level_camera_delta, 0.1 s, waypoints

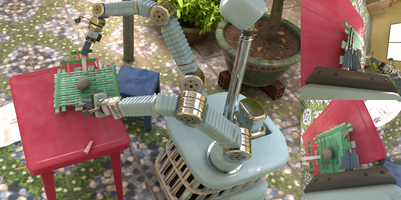R -292 1196 1566, -40 83 -38, -15 36 92, 5. L -238 1205 1219, -62 50 60, -9 -81 58, 5. Camera 1832, 2 69 72, 100 -3 0

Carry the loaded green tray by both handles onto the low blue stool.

R543499566500498501497 L530500564500498499495
